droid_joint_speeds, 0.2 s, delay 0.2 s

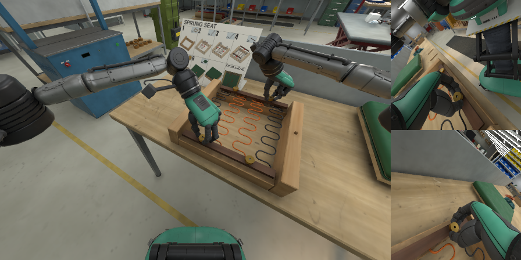R joints 102 37 -92 72 55 -105 113, 637 -319 83, 0 -4 -100, 14 -99 4, 17, tips 14 30 124, 24 61 125, 6 63 125, -10 42 56, -22 42 51. L joints 98 27 -87 91 124 -79 -75, 426 -22 83, -3 -3 -100, 70 71 -5, 16, tips 17 -32 124, 24 -63 125, 6 -63 125, -10 -43 56, -22 -42 51. Torso joints 177. Base. Head 0 38. Camera 176 0 416, 64 0 -77, 0 -100 0

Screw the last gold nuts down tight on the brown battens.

[0.00, 0.00, 0.00, 0.00, 0.00, 0.00, 0.00, 0.98, -0.015, -0.055, 0.020, 0.003, 0.023, 0.004, 0.000, 0.025, 0.011, 0.000, 0.000, 0.000, 0.000, 0.000, 0.000, 0.00, 0.00, 0.00, 0.00, 0.00, 0.00, 0.00, 0.98, 0.000, 0.059, 0.029, 0.004, -0.024, 0.009, 0.001, -0.027, 0.017, 0.000, 0.000, 0.000, 0.000, 0.000, 0.000, 0.000, 0.000, 0.000, 0.00, 0.00, 0.00]
